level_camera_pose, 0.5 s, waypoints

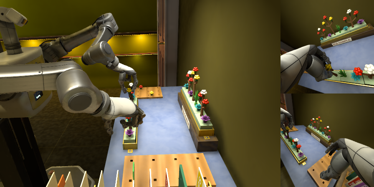R -72 356 531, -6 94 33, 91 -8 40, 69, tips 12 9 134, 26 93 136, 7 93 135, -11 43 71. L -75 396 906, 0 100 2, -87 1 -50, 21, tips 15 -31 134, 25 -68 135, 6 -68 135, -11 -44 65. Base. Camera 586, -2 42 91, 100 5 0
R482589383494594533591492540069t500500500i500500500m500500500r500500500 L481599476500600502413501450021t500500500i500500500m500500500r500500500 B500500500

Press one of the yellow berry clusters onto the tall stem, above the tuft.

Rr500501499 L481600475499600504413501451004t500487496i499506498m500506498
